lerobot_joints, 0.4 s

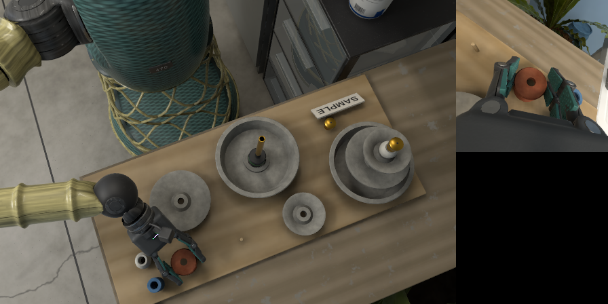R joints 112 54 69 136 47 56 75, 674 -90 854, 71 32 -63, 42 -91 0, 57. Torso joints 426. Camera 707 4 1800, -25 8 -97, 33 94 0
{"j1.pos": 111.9, "j2.pos": 53.8, "j3.pos": 69.3, "j4.pos": 135.9, "j5.pos": 46.8, "j6.pos": 55.7, "j7.pos": 75.2, "grip.pos": 51, "t1.pos": 426.3}

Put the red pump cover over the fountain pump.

{"j1.pos": 112.8, "j2.pos": 53.7, "j3.pos": 69.7, "j4.pos": 135.9, "j5.pos": 48.2, "j6.pos": 55.9, "j7.pos": 74.9, "grip.pos": 42, "t1.pos": 426.3}
